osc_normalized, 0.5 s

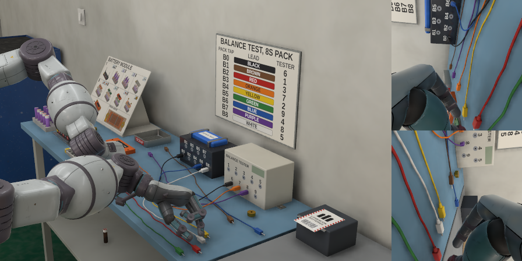R 673 -663 49, 4 -79 -61, 100 -1 8, 5, tips 21 40 153, 24 77 155, 9 54 93. L 676 -100 52, 2 79 -62, -100 -4 -8, 6, tips 21 -39 153, 24 -76 155, 9 -54 93. Base. Camera -26 -1702 763, 53 78 -32, 83 -56 0

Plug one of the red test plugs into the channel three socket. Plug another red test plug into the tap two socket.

[0.002, -0.016, -0.094, 0.000, 0.000, 0.014, 0.92, 0.000, 0.000, 0.000, 0.000, 0.000, 0.000, 0.000, 0.000, 0.000, 0.004, 0.010, -0.101, 0.000, 0.000, -0.028, 0.91, 0.000, 0.000, 0.000, 0.000, 0.000, 0.000, 0.000, 0.000, 0.000, 0.000, 0.000, 0.000]
